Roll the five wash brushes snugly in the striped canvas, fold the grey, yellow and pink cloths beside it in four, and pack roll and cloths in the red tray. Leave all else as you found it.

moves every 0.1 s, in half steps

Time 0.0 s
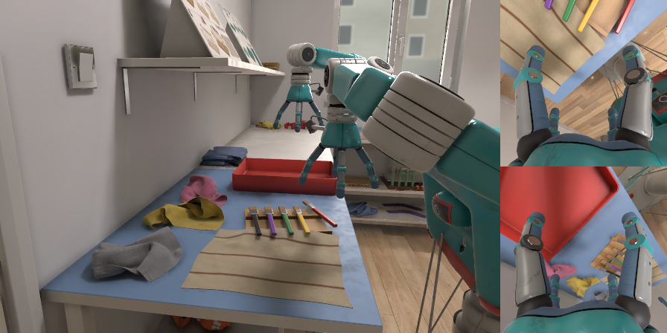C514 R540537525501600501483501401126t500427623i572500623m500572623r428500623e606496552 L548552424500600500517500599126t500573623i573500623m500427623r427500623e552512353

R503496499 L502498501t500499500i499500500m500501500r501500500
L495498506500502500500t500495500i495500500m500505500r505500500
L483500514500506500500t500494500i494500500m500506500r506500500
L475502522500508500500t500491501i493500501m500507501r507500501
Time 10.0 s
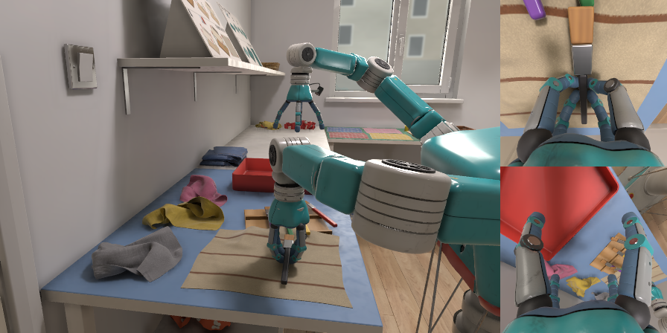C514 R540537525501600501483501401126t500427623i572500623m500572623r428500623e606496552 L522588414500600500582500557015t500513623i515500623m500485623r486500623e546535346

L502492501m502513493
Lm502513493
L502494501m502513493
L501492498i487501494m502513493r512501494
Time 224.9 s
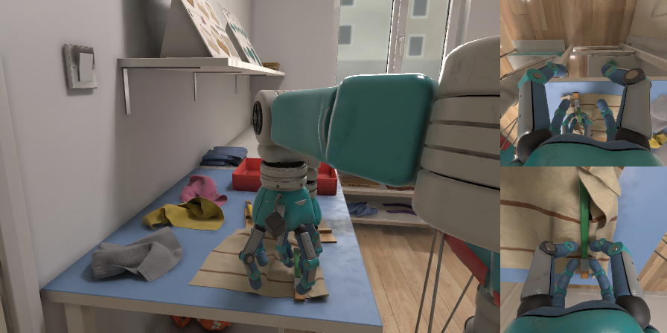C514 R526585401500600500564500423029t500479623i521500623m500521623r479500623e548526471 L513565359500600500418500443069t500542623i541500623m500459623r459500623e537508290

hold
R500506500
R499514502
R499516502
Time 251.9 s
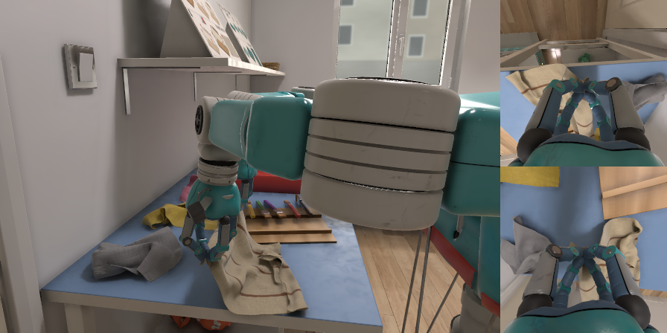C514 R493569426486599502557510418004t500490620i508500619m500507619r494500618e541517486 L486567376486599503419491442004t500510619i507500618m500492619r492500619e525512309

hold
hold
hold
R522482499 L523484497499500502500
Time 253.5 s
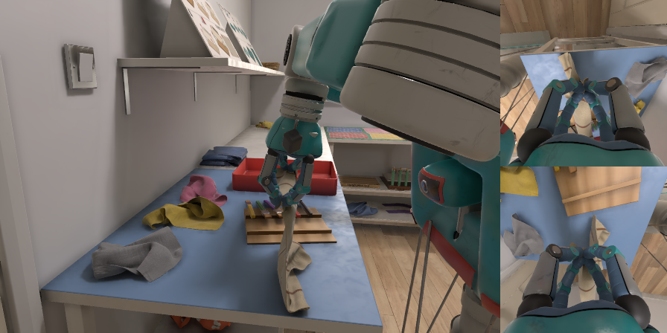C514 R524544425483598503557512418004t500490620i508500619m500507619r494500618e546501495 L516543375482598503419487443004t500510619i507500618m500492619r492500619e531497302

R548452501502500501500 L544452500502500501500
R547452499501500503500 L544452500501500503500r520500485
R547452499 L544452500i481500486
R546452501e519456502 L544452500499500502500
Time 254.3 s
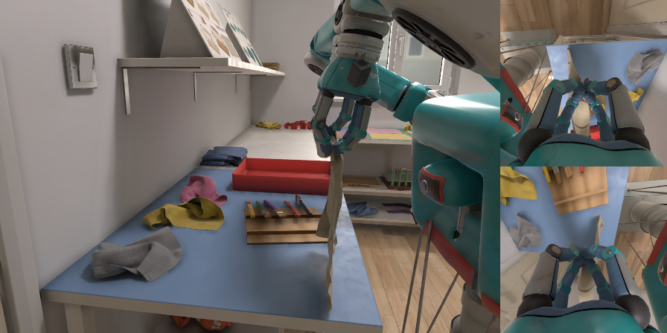C514 R543524426480598504556514418004t500490620i508500619m500507619r494500618e554484495 L534523375480598503419485443004t500510619i507500618m500492619r492500619e537484303

R540452498 L539454500
R527470499 L525470498502500501500
L509488500
hold
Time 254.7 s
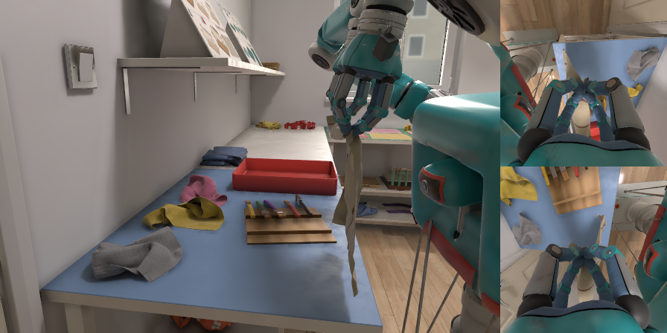C514 R548518425480598504556515418004t500490620i508500619m500507619r494500618e556480495 L539517375479598504420485443004t500510619i507500618m500492619r492500619e539480303

hold
R503496499
hold
hold
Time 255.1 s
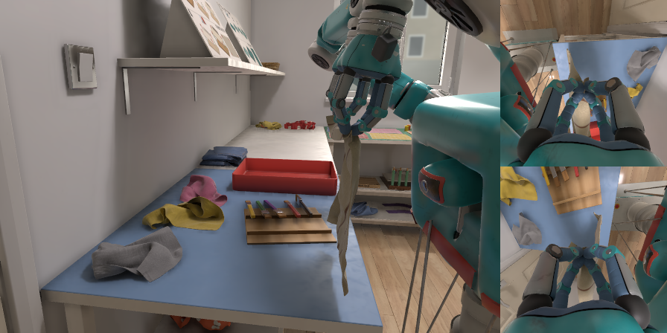C514 R548518425480598504556514418004t500490620i508500619m500507619r494500618e556480495 L539517375479598504419485443004t500510619i507500618m500492619r492500619e539480303

hold
hold
hold
hold
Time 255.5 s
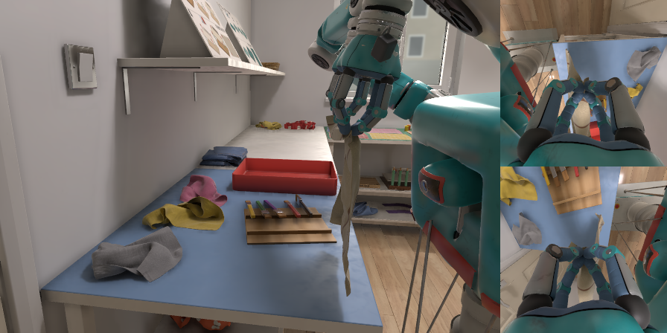C514 R548518425480598504556514418004t500490620i508500619m500507619r494500618e556480495 L539517375480598504419485443004t500510619i507500618m500492619r492500619e539480304

hold
hold
hold
hold
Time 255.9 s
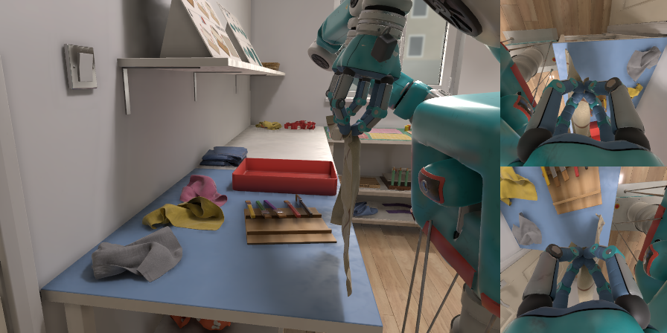C514 R548518425480598504556514418004t500490620i508500619m500507619r494500618e556480495 L539517375480598504419485443004t500510619i507500618m500492619r492500619e539480304

hold
hold
hold
hold
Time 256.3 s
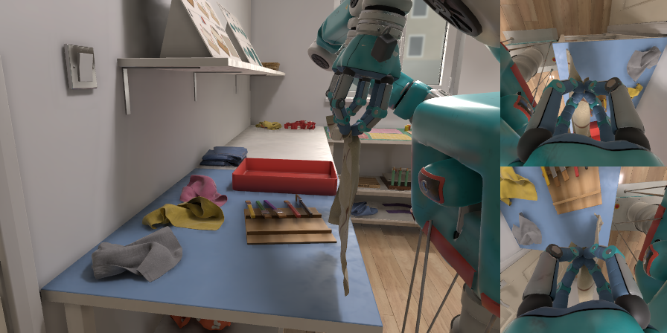C514 R548518425480598504556514418004t500490620i508500619m500507619r494500618e556480495 L539517375480598504419485443004t500510619i507500618m500492619r492500619e539480304

hold
hold
hold
hold
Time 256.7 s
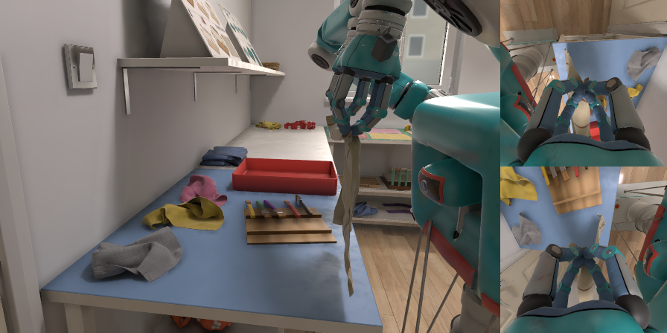C514 R548518425480598504556514418004t500490620i508500619m500507619r494500618e556480495 L539517375479598504419485443004t500510619i507500618m500492619r492500619e539480304

R518510499499500502500 L518510495e507494494
R537524497 L535522491500498500500
R544530494 L543528491
R543534493 L541532492
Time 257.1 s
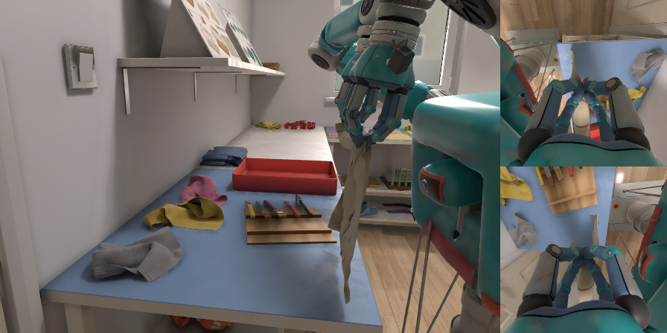C514 R554522425479598503556515418004t500490620i508500619m500507619r494500618e556480494 L545521374479598503420485442004t500510619i507500618m500492619r492500619e540479302

R533536495 L531534494
R521534496 L522534495
R504532500 L507532499
R486530502 L488530501
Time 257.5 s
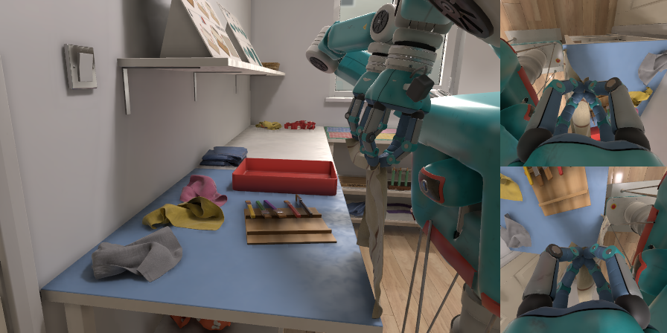C514 R558530424479598503556515418004t500490620i508500619m500507619r494500618e554482493 L549529373479598503420485442004t500510619i507500618m500492619r492500619e539481302

R464528506 L464528506
R445526511e493528516 L445528511
R431532513e493532521 L431534513
R425542515 L426542513
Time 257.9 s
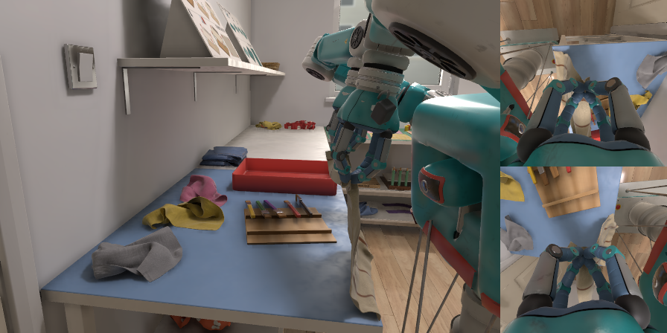C514 R548537426480598503556514418004t500490620i508500619m500507619r494500618e552488496 L538536375480598503420485442004t500510619i507500618m500492619r492500619e535487302

R424550514500500500500 L426550513500500500500
R426556513499500497500 L427556511499500497500
R429560512499500497500 L429560512500500496500
R429562512499500497500 L429562512500500496500
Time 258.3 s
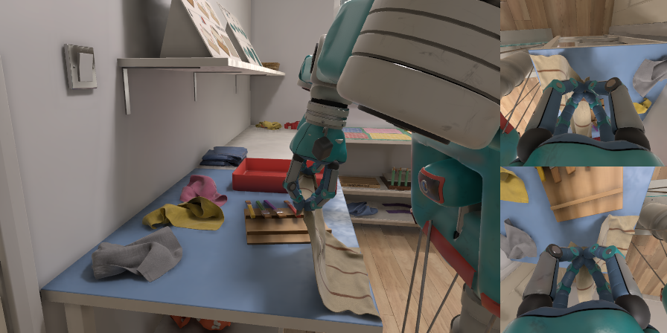C514 R531550429482598503556513418004t500490620i508500619m500507619r494500618e549499499 L522548378482598503420487442004t500510619i507500618m500492619r492500619e530497304

R426562513500500496500 L429564512
R428562514500500496500 L429564512499500497500
R426564513498500495500 L429564512498500495500
R428562514499500493500 L429562512499500493500
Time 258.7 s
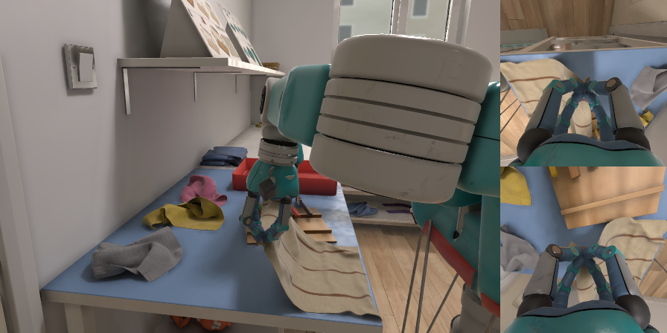C514 R515564431486599502557510418004t500490620i508500619m500507619r494500618e546509499 L506563380486599502419490442004t500510619i507500618m500492619r492500619e526507308

R429562512497500492500 L429564512499500493500
R432562511497500492500e488538482 L432562511500500491500
R435560513499500493500 L436560511500500491500
R440554511499500493500 L442554512499500493500
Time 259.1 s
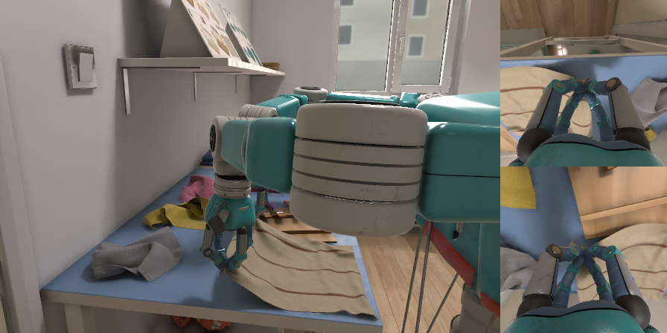C514 R500578434492600501558505418004t500490620i508500619m500507619r494500618e543518495 L491577383493600501419495442004t500510620i507500618m500492619r492500619e523517316

R448548510500500491500 L448548510499500493500t500485491r521500485
R454540510499500493500 L453540508499500493500
R464532508498500495500 L463532505498500495500
R472522505498500495500 L473524506499500497500i480500486
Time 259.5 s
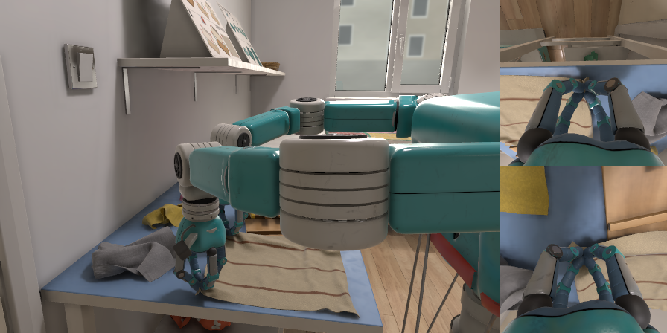C514 R490588436498600500558501419004t500490620i508500619m500507619r494500618e541525488 L481587384499600500418499442004t500510620i507500618m500492619r492500619e521524325

R479514504 L481516504501500498500m500522484
R487510501 L486510502
R493504501 L493502501
hold
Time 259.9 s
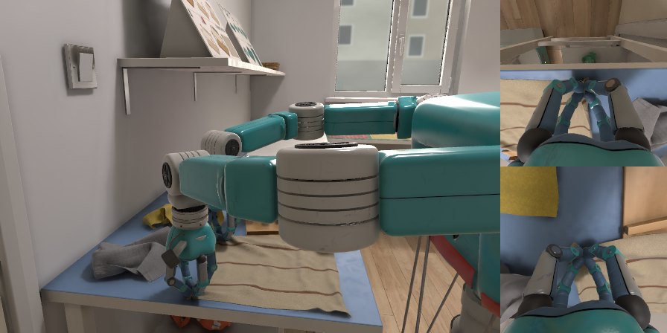C514 R487591436500600500558500418004t500490620i508500619m500507619r494500618e540527485 L478589385500600500418500442004t500510620i507500619m500492619r492500619e521526328

hold
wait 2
R504500502 L502500501
R504502502i479500485 L501500503498500499500
Rt500511493i485500490m500485490r513500491 L501500503t500490494i486500491m500515490r515500490
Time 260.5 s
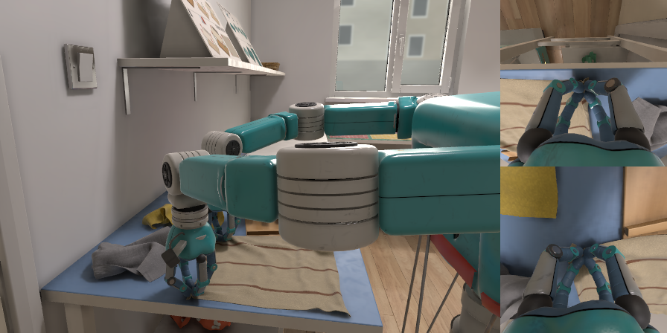C514 R487591436500600500558500418004t500490620i508500619m500507619r494500618e541527485 L477590385500600500418500442004t500510620i507500619m500492619r492500619e521526328

Rt500499499i499500499m500500499r498500500 Lt500501500i501500500m500500499r500500499
Rt500491502i511500503m500512503r487500504 Lt500510502i513500504m500488503r489500503
Rt500490503i513500504m500514504r484500505 Lt500511503i515500505m500487504r487500504
Rt500490503i513500504m500514504r485500505 Lt500511503i515500504m500487504r487500504
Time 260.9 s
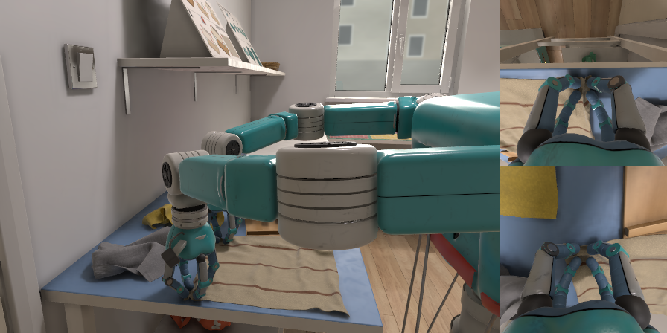C514 R487591436500600500558500418022t500482622i517500622m500517622r483500622e541527485 L477589386500600499418500442020t500517622i516500622m500484622r484500621e521526329

Rt500495502i506500502m500507502r493500502 Lt500510503i509500502m500492502
Ri504500501 Li506500502m500494502
Rt500494501i507500501m500505500r495500500 Lt500510501i509500501m500491501r490500501
Ri508500501 Lt500510501m500491501r490500501
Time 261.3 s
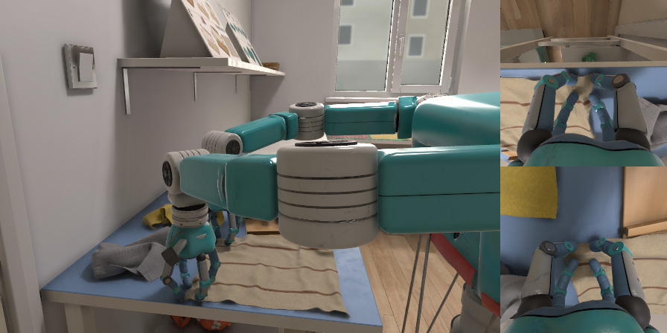C514 R487591436500600500558500418031t500478623i522500623m500522623r478500623e541527485 L477589386500600499418500442034t500526623i522500623m500478623r478500622e521526329

Rt500493500i508500501r496500500 Lt500509501i509500501m500491501r490500502
Ri507500501m500502500 Lt500499500m500492501r492500502
Rt500496500 Lt500494498i496500499m500504499r503500499
Rt500501500 Lt500486495i483500494m500517494r515500494
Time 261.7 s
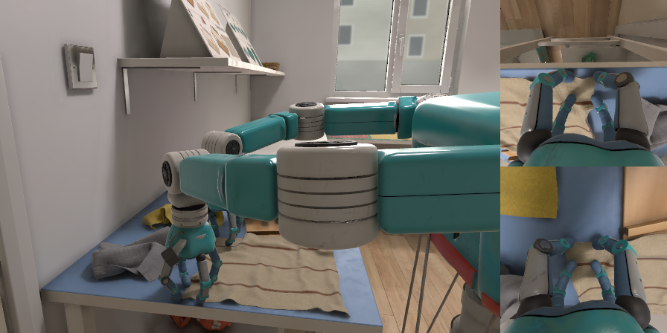C514 R487591436500600500558500418040t500472623i526500623m500525623r475500623e541527485 L477589386500600500418500442037t500526623i525500623m500475623r475500622e521526329

Rt500504499i496500499m500495499r505500499 Lt500481492i472500487m500528487r526500488
Rt500510497i487500496m500487495r513500495 Lt500483492i474500486m500526486r525500487
Rt500512495i483500493m500483493r516500493 Lt500490496i485500492m500515492r515500493
Rt500506497i491500496m500492496r508500496 Lt500501501i496500499m500504499r503500499
